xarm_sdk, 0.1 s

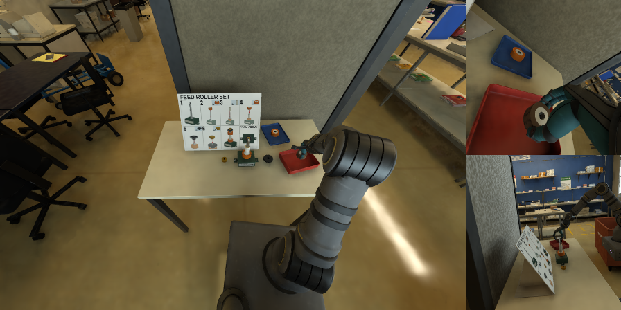R 533 -135 892, 0 0 -100, 96 -28 0, 40, tips 13 13 104, 20 64 105, 5 66 105. Base. Camera 14 166 1510, 61 6 -79, 10 -100 0
arm.set_servo_cartesian([532.6, -134.6, 892.3, -179.8, 0.0, 74.0])
arm.set_gripper_position(418)
arm.move_thumb(12.8, 12.7, 104.4)
arm.move_index(20.5, 63.8, 105.4)
arm.move_middle(5.2, 66.1, 105.0)
base.move(0.0, 0.0, 0.0)

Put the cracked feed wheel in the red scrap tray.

arm.set_servo_cartesian([532.4, -134.5, 892.0, -179.9, 0.0, 74.0])
arm.set_gripper_position(263)
arm.move_thumb(12.8, 33.7, 100.4)
arm.move_index(18.5, 53.8, 103.3)
arm.move_middle(5.0, 54.5, 102.1)
base.move(0.1, 0.1, 0.0)
